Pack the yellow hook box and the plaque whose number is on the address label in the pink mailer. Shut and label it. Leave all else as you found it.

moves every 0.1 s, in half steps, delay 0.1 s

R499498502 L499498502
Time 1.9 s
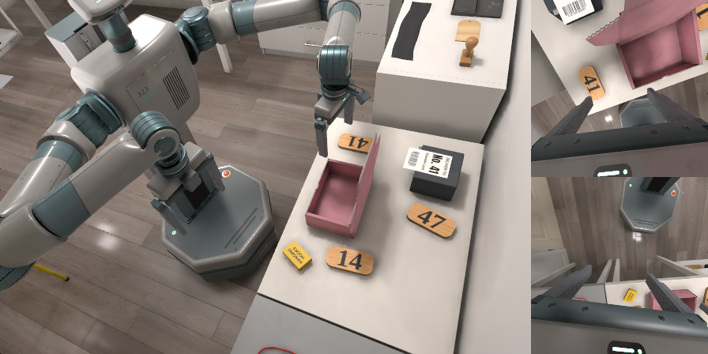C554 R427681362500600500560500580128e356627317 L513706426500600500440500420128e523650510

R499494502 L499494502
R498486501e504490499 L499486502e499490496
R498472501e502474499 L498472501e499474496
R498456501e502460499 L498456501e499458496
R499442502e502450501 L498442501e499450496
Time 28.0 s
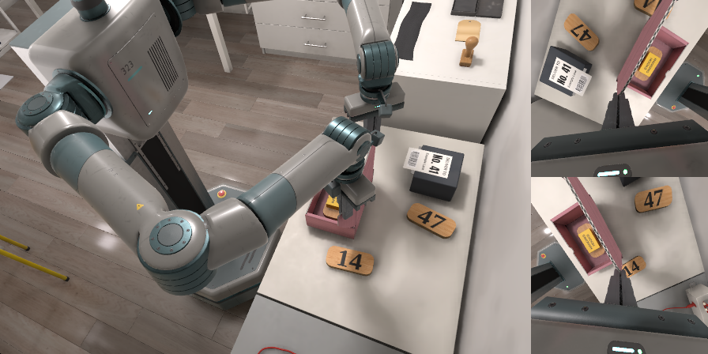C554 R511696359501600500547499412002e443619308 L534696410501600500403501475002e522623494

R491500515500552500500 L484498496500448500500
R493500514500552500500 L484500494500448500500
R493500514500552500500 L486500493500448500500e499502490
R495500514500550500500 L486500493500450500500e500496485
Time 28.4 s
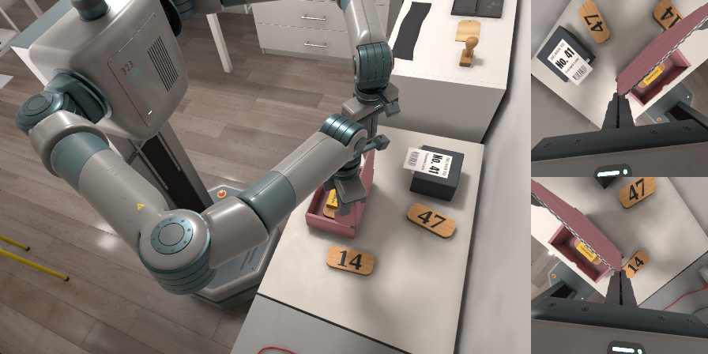C554 R511696361502600500523499403002e443619308 L532696409501600500413501451002e522623494

R497500513500550500500 L487498491500450500500e500502484
R498500515500550500500 L487500491500450500500e499506490
R498500515499552498500 L487500491498450499500e499508490
R496502516498550494500 L485500491497450495500e499504498
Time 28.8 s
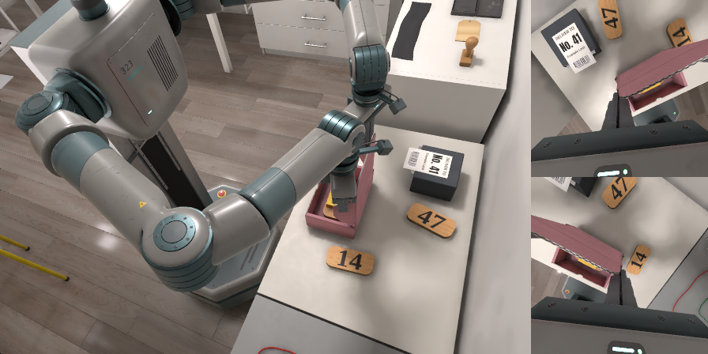C554 R510696363502600499491499400002e444619309 L530697408502600499432501426002e522623493

R492502517497550490500 L482502492493452489500
R490504517498548486500 L480504493491452488500
R490504519498548484500 L480504495488452487500
R489506520497546482500 L478506495488454485500
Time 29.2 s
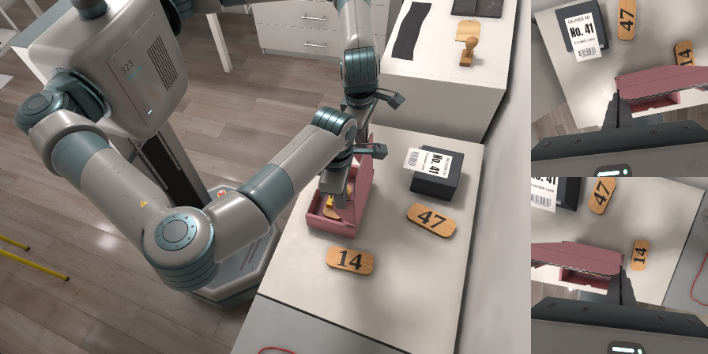C554 R510697366507600497464500407002e444619309 L528697406507600497455501411002e522624493

R489508520498546478500 L479508497485456481500
R486510518497544474500 L477508498482458480500
R486510518499542471500 L477510498480460478500
R484512519498538469500e498518499 L475512498477462477500
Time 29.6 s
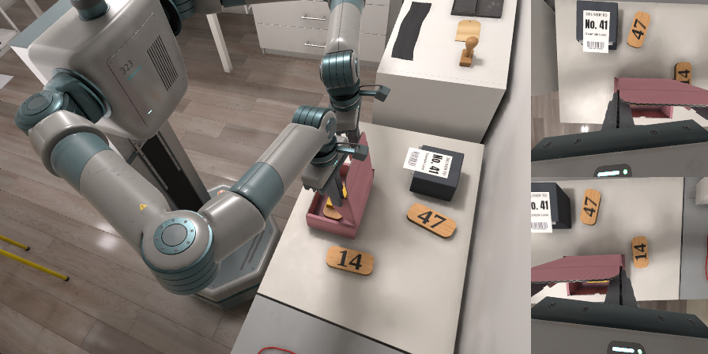C554 R508698369518598492442504419002e443620308 L525698406518598492479496402002e522626495

R482516517497534466500 L475516500475466474500
R480518518494528462500 L474518505475472469500e496534509
R477522516491520459500 L473522507474480465500
R475524515488512460500 L473526509478490462500
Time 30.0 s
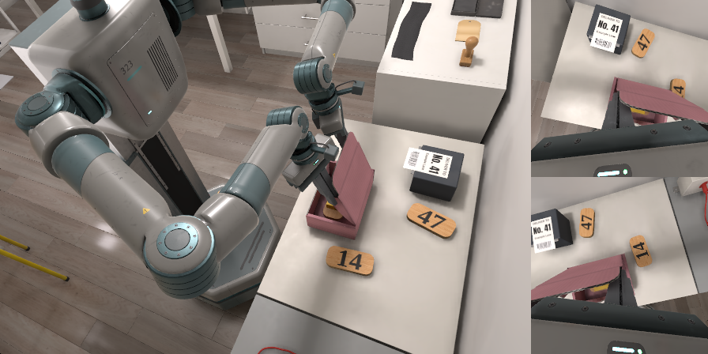C554 R506700371532594486430514430002e443624308 L522700405532594486495487401002e521631497

R474528511481502459500 L474528511481500459500
R473528509476492463500 L476528512487510458500
R475528507472484470500e514538521 L479528516495518458500
R478526504467478476500e517530525 L481528515502522458500e491538490
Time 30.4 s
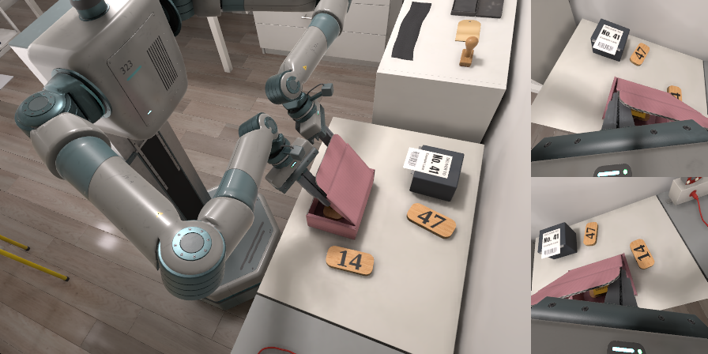C554 R502705373555580475432525431002e444632310 L518705407555580476494475403002e520639497

R480526501465476478500e520526528 L486526516508524459500e492530486
R481526499464476480500e525516533 L487526514510522460500e493528481
R484524500465478484500e555468560 L489524513511522462500e493526481
R485522500467482486500e581422591 L490522511510518466500
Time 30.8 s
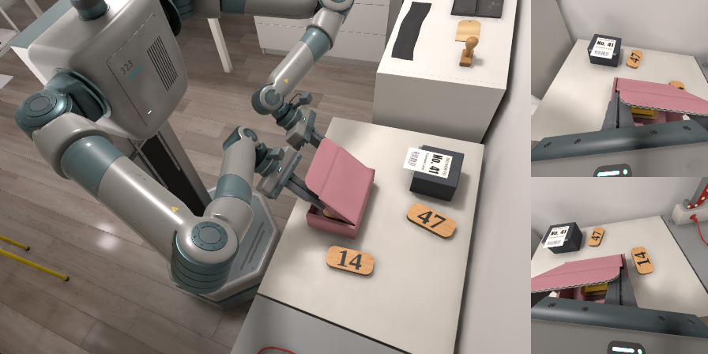C554 R499710373569566469445520419002e447637315 L515709409569566469476481405002e518645495

R491514498477488491500e572422587 L494514508509514477500
hold
hold
R497498497498500501500
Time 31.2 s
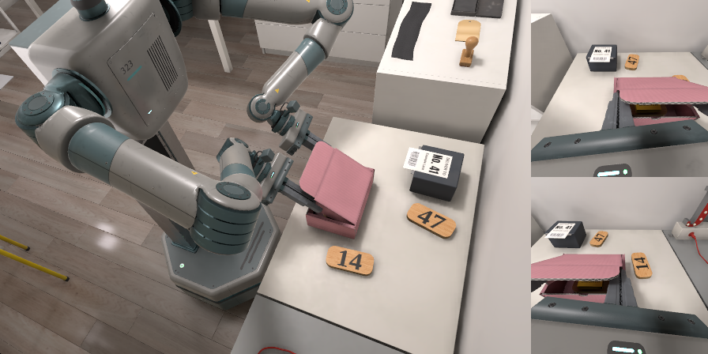C554 R498713373576556466453511413002e457627327 L515712411576556466466489406002e517648493

R498498499 L498500499500500500500
hold
hold
R498498501500500500540 L498500501500500500540
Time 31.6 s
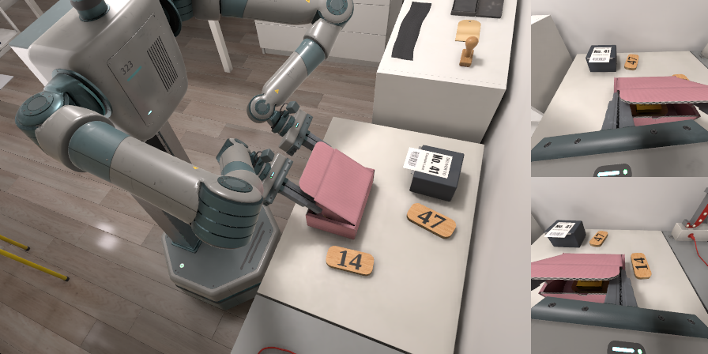C554 R497713373576556466453510412002e458626328 L515712411576556466466490407002e518648493

R498498501500500500540 L498500501500500500540
R498498501500500500540 L498498501500500500540
R498498501500500500540 L498498501500500500533
R498498501500500500531
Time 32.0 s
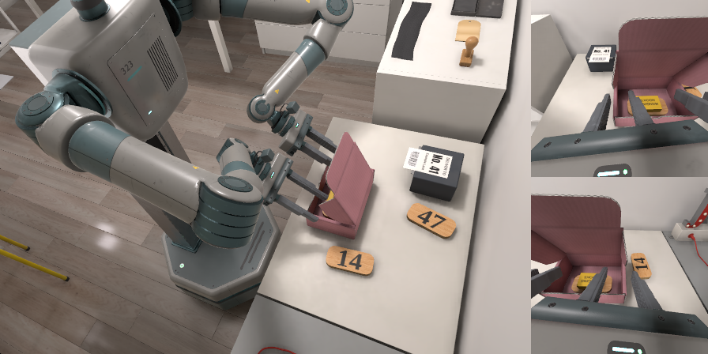C554 R498713373576556466453510412059e458626328 L515713411576556466466490407047e517648493

hold
hold
hold
R493488498502500506500 L496488499505502503500
R483470492506500517500 L490472501511504512500
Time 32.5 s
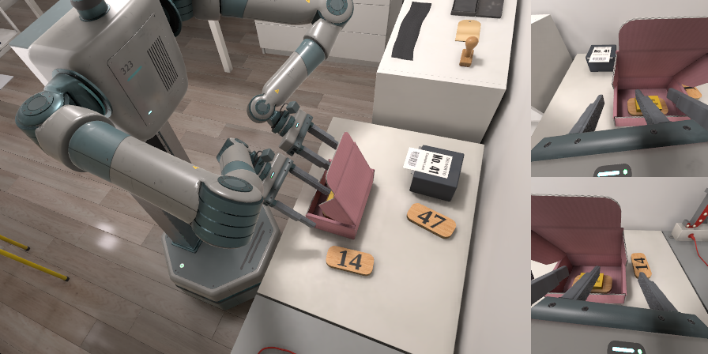C554 R498712373575556466453510412090e458626328 L515713411575556466466490407074e517648493

R475450484511500528500e463426437 L485454500518508520500
R468434473515500535500 L479440499525512526500
R466428457519500541500e415398396 L475430498528516528500e519394501
R470426440521500542500e395388391 L475424498532518529500e518386499
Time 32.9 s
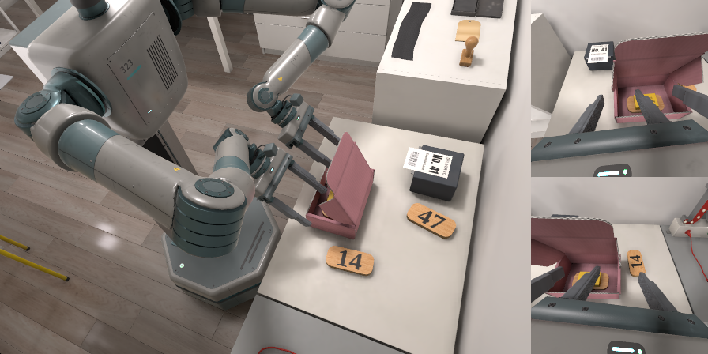C554 R494705370566569469451508413090e454617320 L513706411567567469462496408074e519640493

R479428425522500544500e382384396 L474418496531522525500e514382496
R492430421522500544500e385386416 L476412494532526521500
R516440426521498542500e407404445 L477412491533530514500
R547454436521496542500 L480414489531534508500
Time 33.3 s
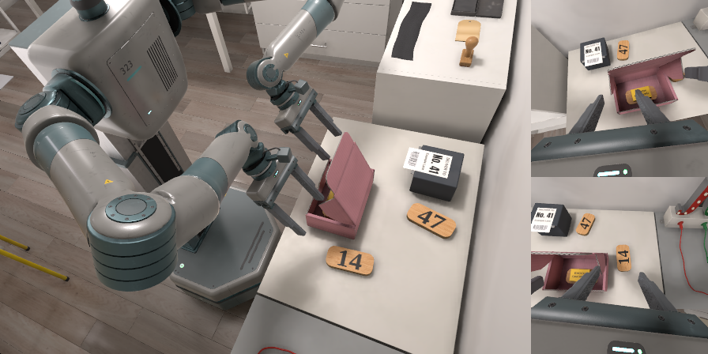C554 R491694358546586478450505414090e437598304 L509693410554580475451506413074e522622493

R580472448519494541500 L486416485530536503500
R606486462518494539500 L487422483527538499500
R618502484518494539500 L493428479526538497500
R618520511518492539500 L500438477524538496500
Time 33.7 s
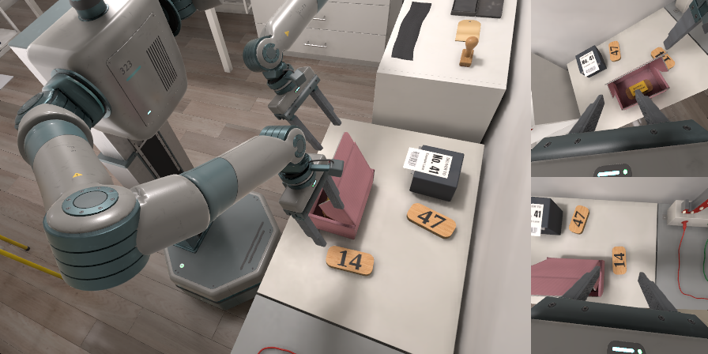C554 R504690349526596488451502413090e431589302 L507680407548585478434519427074e521605490

R606536541518492539500 L508446473523540494500
R588550568518492539500 L513458470523540494500
R569560592518492537500 L518466466523540492500
R556568605515492535500 L522474463523540492500
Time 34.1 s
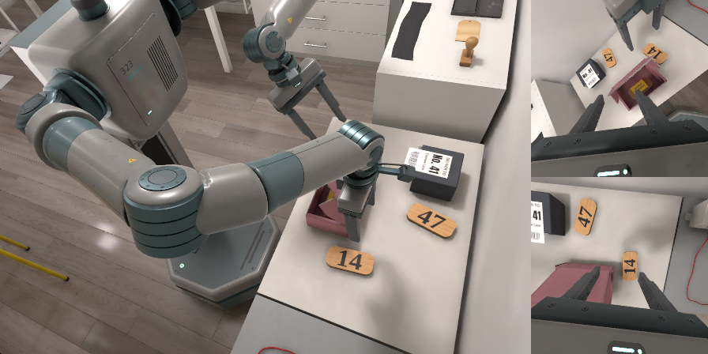C554 R520695353507600498454501411090e446598314 L508672403546586479422528444074e520595488

R547570608515492533500 L525480462522540490500e492472477
R542572605514492531500 L527484462520540491500e493478479
R531572589511494526500 L525486462518538491500e493480479
R514570562 L523488467516534492500
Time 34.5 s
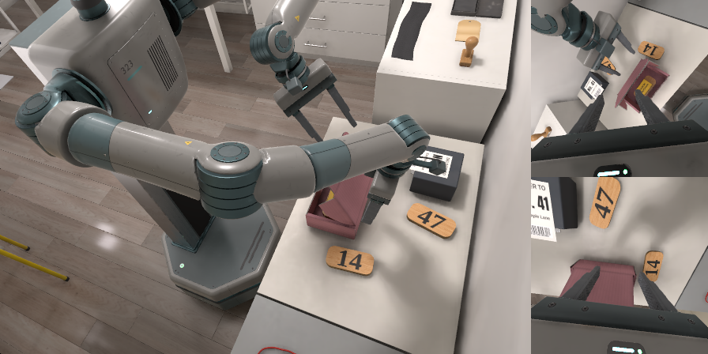C554 R530708371484598507458500409090e462614335 L513669396546587480413539469074e518590484

R501556535 L518490473513526493500
R493534514
hold
hold
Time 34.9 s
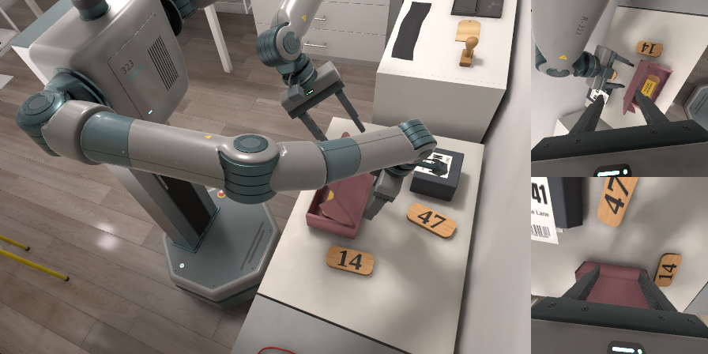C554 R531716377479597509459499409090e467624347 L516668393546587480411543484074e517587481

hold
L498498501500500500500
hold
R498500499
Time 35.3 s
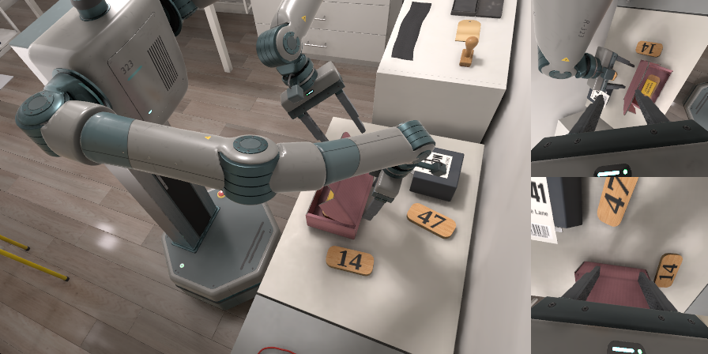C554 R531717378479597509459500409090e467624347 L516667392546587480411543485074e517587481

R495518497502500499500 L503504495
R491538498 L510512491500502500500
R487548499 L514518490
R486542502 L513520493
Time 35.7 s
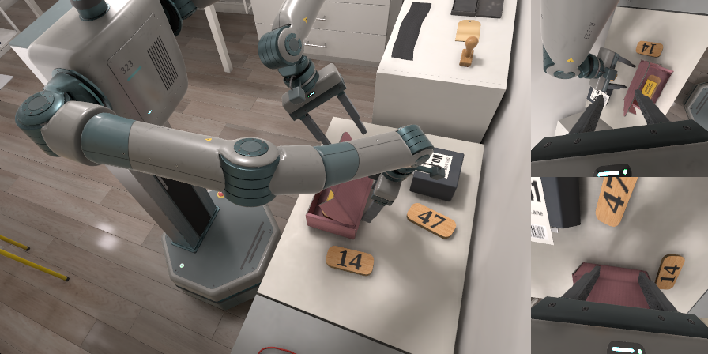C554 R531720377479597510459500409090e467626347 L517669392546587480411543485074e517588481

R488528503 L507520496
R490514503 L499522498
R492506502 L492520502
L485518506
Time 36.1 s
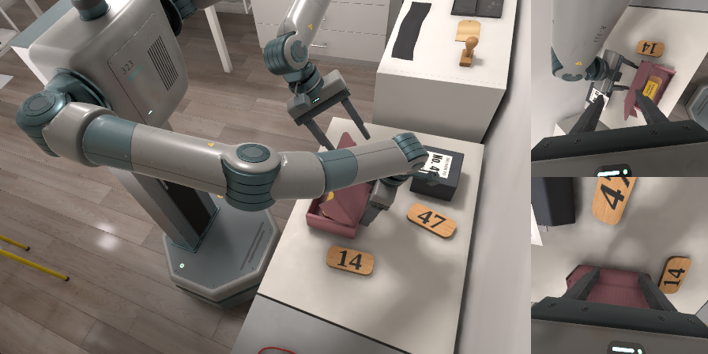C554 R529725378479597510459500409090e467630346 L518672391545587479411543486073e518591481

L481522507
L481524507
L481524507
L481526507
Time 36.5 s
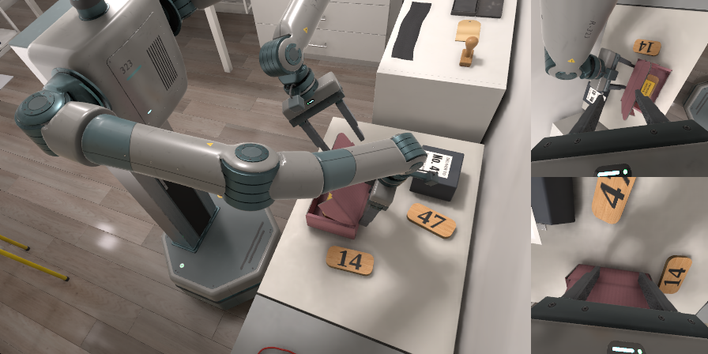C554 R529725378480597509459500409090e466630346 L515674392545587479411543486073e518592480

L481526507
L481528507
L481534507
L481542507
